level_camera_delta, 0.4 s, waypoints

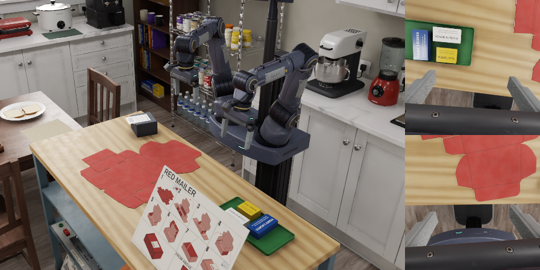R -56 739 1679, 1 100 -1, -67 1 74, 110. L 135 782 1387, -12 99 -10, -67 -1 74, 110. Base. Camera 1075, 1 48 88, 100 -2 0

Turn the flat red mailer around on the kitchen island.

R408594514499497499500 L372579506490498512500 B500500500
